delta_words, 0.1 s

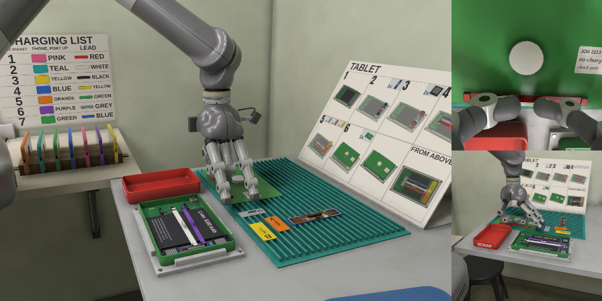R -16 329 791, 1 100 -3, 36 -3 -93, 12, tips 0 -18 158, 30 121 160, 0 17 160, -30 123 158. Camera 1152, 0 31 95, 100 0 0

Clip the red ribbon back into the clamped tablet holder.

R left 3 up 13 near 6 close 3t500501499i500495504m500498498r500494505
